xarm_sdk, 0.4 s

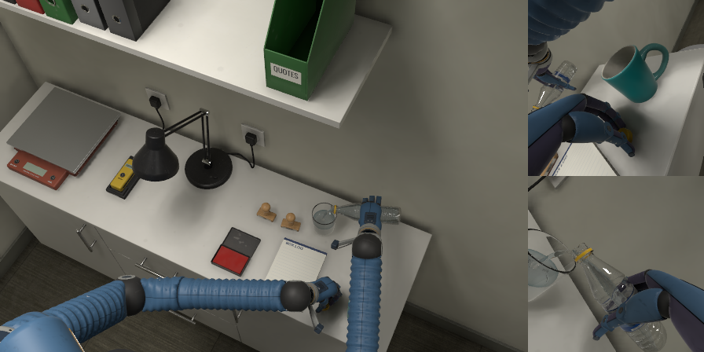R 906 -251 88, 44 2 -90, 86 30 43, 41, tips 15 9 146, 23 66 141, 6 64 142, -11 73 138. L 609 -232 15, 0 0 -100, -91 42 0, 28, tips 15 -20 144, 23 -62 142, 5 -63 142, -10 -58 137. Camera 15 -432 1741, 46 28 -84, 45 -89 -5
right.set_servo_cartesian([905.5, -251.5, 87.8, 154.6, 6.3, 106.1])
right.set_gripper_position(299)
right.move_thumb(15.3, 9.0, 146.0)
right.move_index(22.6, 65.9, 140.9)
right.move_middle(6.4, 63.8, 141.7)
right.move_ring(-10.6, 72.6, 137.8)
left.set_servo_cartesian([608.7, -232.0, 15.1, 180.0, 0.1, -115.0])
left.set_gripper_position(204)
left.move_thumb(14.8, -19.6, 144.5)
left.move_index(22.7, -62.2, 142.2)
left.move_middle(5.2, -62.8, 142.0)
left.move_ring(-10.3, -58.4, 137.4)

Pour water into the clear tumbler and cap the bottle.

right.set_servo_cartesian([904.5, -249.4, 81.2, 154.9, 2.1, 106.1])
right.set_gripper_position(190)
right.move_thumb(16.0, 27.9, 146.7)
right.move_index(21.5, 52.8, 137.6)
right.move_middle(5.5, 58.9, 139.9)
right.move_ring(-10.6, 67.8, 136.7)
left.set_servo_cartesian([608.9, -231.8, 13.8, 180.1, 0.1, -115.0])
left.set_gripper_position(94)
left.move_thumb(16.9, -37.8, 144.7)
left.move_index(21.6, -52.4, 138.9)
left.move_middle(5.3, -57.0, 140.0)
left.move_ring(-10.3, -59.1, 137.5)
